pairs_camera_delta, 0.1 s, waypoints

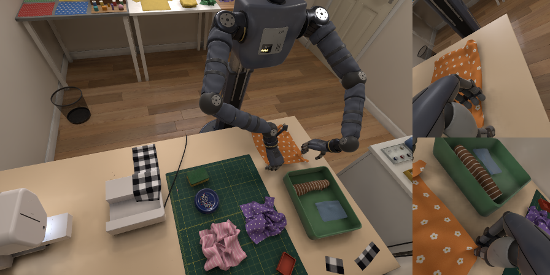R 336 140 1049, -9 53 85, 53 74 -40, 0, tips 15 46 124, 21 53 126, 4 49 125, -12 47 122, -28 49 110. L 561 88 1078, 0 66 75, 59 60 -53, 45, tips 15 -17 124, 21 -77 125, 4 -77 125, -13 -77 122, -28 -79 109. Base. Camera 1677, 8 -58 -81

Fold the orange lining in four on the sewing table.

R: position x=+0 y=+0 z=+0 rotation rx=+0.4 ry=-0.6 rz=-0.2 grip=+1 thumb thumb_x=+3 thumb_y=+27 thumb_z=-14 index index_x=-2 index_y=-19 index_z=-8 middle middle_x=+0 middle_y=-7 middle_z=-4 ring ring_x=+0 ring_y=+0 ring_z=+0 little little_x=+0 little_y=+0 little_z=+0 | L: position x=+8 y=-32 z=-34 rotation rx=-0.9 ry=-4.5 rz=-9.3 grip=-1 thumb thumb_x=+1 thumb_y=+1 thumb_z=+0 index index_x=+0 index_y=+0 index_z=+0 middle middle_x=+0 middle_y=+0 middle_z=+0 ring ring_x=+0 ring_y=+0 ring_z=+0 little little_x=+0 little_y=+0 little_z=+0 | base forward=+0 left=+0 turn_left=+0.0
